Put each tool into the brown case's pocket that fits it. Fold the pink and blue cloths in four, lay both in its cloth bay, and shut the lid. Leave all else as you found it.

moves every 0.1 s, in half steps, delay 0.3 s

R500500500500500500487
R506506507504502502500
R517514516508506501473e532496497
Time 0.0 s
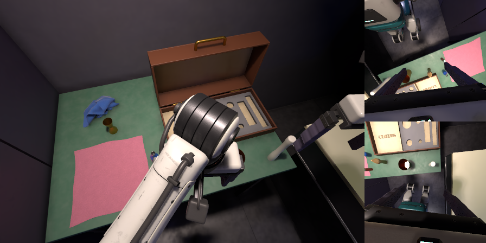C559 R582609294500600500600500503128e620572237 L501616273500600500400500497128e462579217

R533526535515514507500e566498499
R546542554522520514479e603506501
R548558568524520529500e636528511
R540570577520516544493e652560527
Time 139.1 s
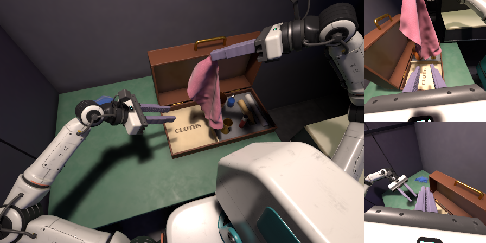C559 R515589355418550528546527585002e623606318 L484639339575555536543500410035e395624253

hold
hold
hold
R500494500 L505500504502502496504
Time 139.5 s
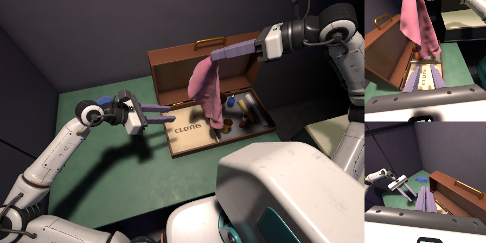C559 R515589355418550528546527585002e623606318 L484639339575555536543500410035e395624253

R498488499 L509502509503504493509
R496478498 L512502512504506491500
R496468498 L515502516505508489514
R495460498 L520504520506510487500
R492458499 L524504524507512485505
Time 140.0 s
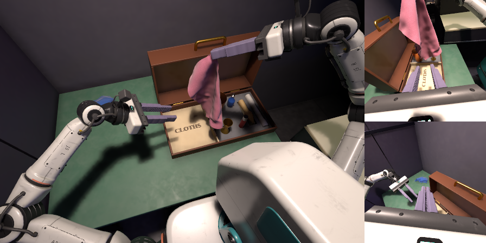C559 R515587355418550528546527585002e622605318 L485639340578552535542500409035e395625254

R492456499 L528504526507514485500
R495454498 L528506526506514483500
R495456498 L526504525506514483500
R494458499 L524504524505512485500
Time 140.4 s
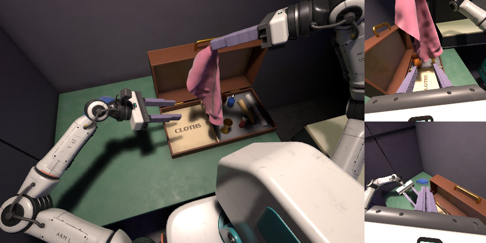C559 R513579354418550528546527585002e617601318 L489640345585543531534500406054e396629259

R494460499 L521502521504512486500
R496464498 L517502516503510488503
R496474498 L512502512501506492500
R498484499 L509502509501504494500
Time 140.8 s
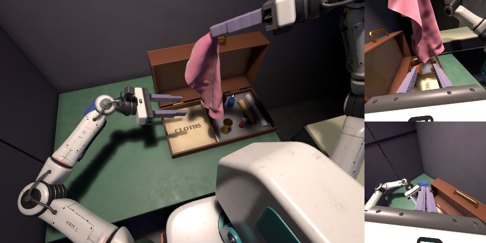C559 R512569354418550528546527585002e611595316 L495641350592532523524500403054e399634268

R497492501 L506500505
L501500503501500498503
L500500500
hold
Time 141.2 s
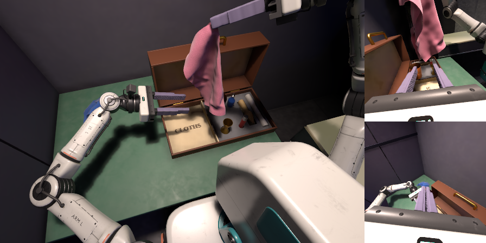C559 R512564354418550528546527585002e607591315 L498641352595526518519500402057e402638273

R502500501
hold
hold
hold
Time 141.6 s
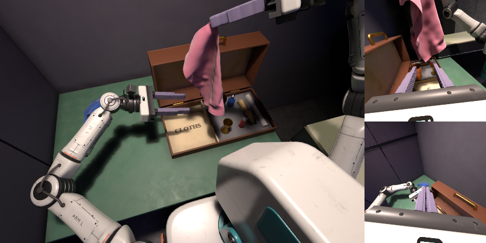C559 R511564354418550528546527585002e606591315 L498641352595525519519500402057e402639273

hold
hold
hold
hold
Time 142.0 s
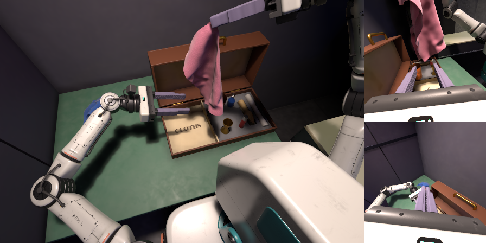C559 R511564354418550528546527585002e606591315 L498641352595525519519500402057e402639273

hold
R500500500500504500500 L503502499500498500495
R500500500500510500500 L505502498500496500491
R500498500500518500500 L506504496500492500500
R499498502500526500500e510482478 L509506495500490500487
R499500502500532500500 L512506492501488498500
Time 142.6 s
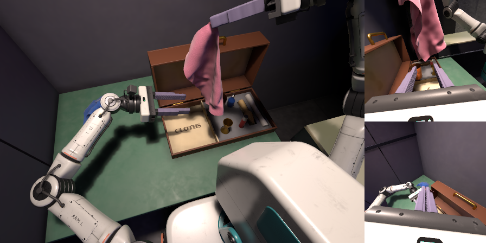C559 R511564354419550530548527583002e607591315 L498642352595525519520500402057e402639273

R501500503503534499500 L515506491501486498496
R501500503501536498500 L513508491501484498500
R501500503500536500500 L513508491501484498497
R499500502500536500500 L513508491501486498500
